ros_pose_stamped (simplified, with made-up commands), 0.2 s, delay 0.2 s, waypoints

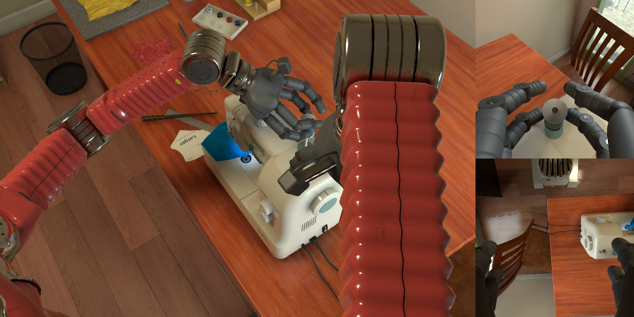R 472 -12 589, 0 0 -100, 0 100 0, 126, tips 18 -74 147, 18 74 147, -18 74 147, -18 -74 147. L 621 235 380, 60 -56 -57, -68 -73 0, 18, tips 18 17 147, 18 -17 147, -18 -19 147, -18 19 147. Camera 255 -187 1098, 24 49 -84, 86 -51 -6
right_pose: {position: {x: 0.4719, y: -0.0122, z: 0.5892}, orientation: {x: 0.000, y: -1.000, z: 0.000, w: 0.001}}
right_gripper: {position: 0.1261}
right_thumb: {thumb_x: 0.0184, thumb_y: -0.0738, thumb_z: 0.1467}
right_index: {index_x: 0.0184, index_y: 0.0736, index_z: 0.1467}
right_middle: {middle_x: -0.0184, middle_y: 0.0736, middle_z: 0.1467}
right_ring: {ring_x: -0.0184, ring_y: -0.0736, ring_z: 0.1467}
left_pose: {position: {x: 0.6207, y: 0.2353, z: 0.3795}, orientation: {x: 0.826, y: -0.323, z: 0.431, w: 0.169}}
left_gripper: {position: 0.0185}
left_thumb: {thumb_x: 0.0184, thumb_y: 0.0173, thumb_z: 0.1466}
left_index: {index_x: 0.0184, index_y: -0.0171, index_z: 0.1468}
left_middle: {middle_x: -0.0184, middle_y: -0.0188, middle_z: 0.1469}
left_ring: {ring_x: -0.0184, ring_y: 0.0191, ring_z: 0.1470}

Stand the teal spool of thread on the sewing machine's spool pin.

right_pose: {position: {x: 0.4714, y: -0.0121, z: 0.5896}, orientation: {x: 0.000, y: -1.000, z: 0.000, w: 0.001}}
left_pose: {position: {x: 0.6204, y: 0.2354, z: 0.3698}, orientation: {x: 0.828, y: -0.320, z: 0.430, w: 0.167}}
left_thumb: {thumb_x: 0.0184, thumb_y: 0.0173, thumb_z: 0.1462}
left_index: {index_x: 0.0184, index_y: -0.0180, index_z: 0.1464}
left_middle: {middle_x: -0.0184, middle_y: 0.0012, middle_z: 0.1389}
left_ring: {ring_x: -0.0184, ring_y: -0.0019, ring_z: 0.1390}
